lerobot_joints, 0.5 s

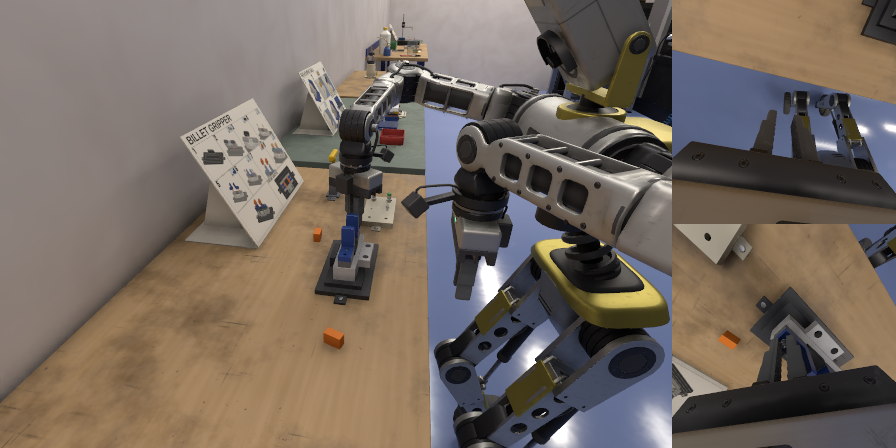R joints 101 27 -103 98 -81 82 -159, 438 -83 94, -1 0 -100, -74 67 0, 9. L joints 120 68 -106 138 -73 90 59, 289 229 152, 0 0 -100, -17 -99 0, 21. Torso joints 380. Base. Camera 466 697 507, 1 -88 -48, -100 -2 0
{"right_j1.pos": 101.3, "right_j2.pos": 27.5, "right_j3.pos": -102.6, "right_j4.pos": 98.3, "right_j5.pos": -80.8, "right_j6.pos": 81.6, "right_j7.pos": -159.0, "right_grip.pos": 8, "left_j1.pos": 120.1, "left_j2.pos": 67.7, "left_j3.pos": -105.6, "left_j4.pos": 137.8, "left_j5.pos": -73.3, "left_j6.pos": 90.1, "left_j7.pos": 58.9, "left_grip.pos": 19, "t1.pos": 379.5, "forward.pos": 0.0, "left.pos": 0.0, "turn_left.pos": 0.0}

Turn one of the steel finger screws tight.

{"right_j1.pos": 102.9, "right_j2.pos": 27.3, "right_j3.pos": -104.8, "right_j4.pos": 98.3, "right_j5.pos": -79.5, "right_j6.pos": 79.8, "right_j7.pos": -123.9, "right_grip.pos": 0, "left_j1.pos": 120.0, "left_j2.pos": 67.7, "left_j3.pos": -105.7, "left_j4.pos": 137.8, "left_j5.pos": -73.5, "left_j6.pos": 90.0, "left_j7.pos": 58.9, "left_grip.pos": 19, "t1.pos": 380.2, "forward.pos": 0.2, "left.pos": 0.0, "turn_left.pos": 0.0}
